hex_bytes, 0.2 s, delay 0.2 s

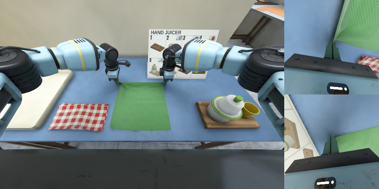R 147 460 427, 1 100 -1, -1 -1 -100, 2. L -162 457 427, 0 100 -1, 1 -1 -100, 2. Base. Head 0 54. Camera 495, 0 81 59, 100 0 0

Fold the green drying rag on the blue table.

800800800800800800FFF800800800800800800FF2800800800800800
